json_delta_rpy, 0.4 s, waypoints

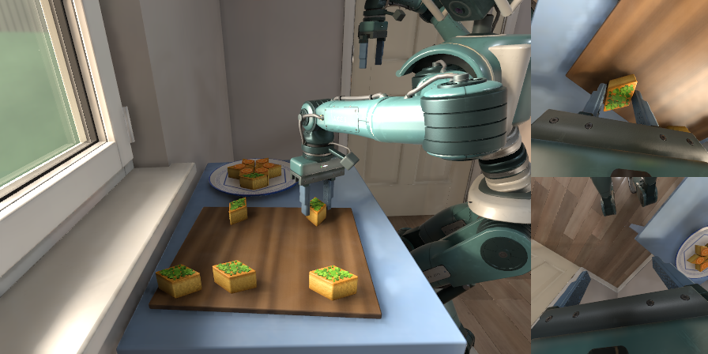R 336 -105 1068, 0 0 -100, 0 100 0, 110. L 223 402 803, 0 1 -100, 42 91 1, 46. Base. Camera -118 964 1163, 60 -69 -40, -77 -64 -5

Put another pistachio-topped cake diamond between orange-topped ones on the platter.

{"left": {"position": {"x": 0.0, "y": 0.0, "z": 0.2}, "rotation": {"roll": -0.1, "pitch": 0.0, "yaw": 0.0}, "grip": 0.37}}
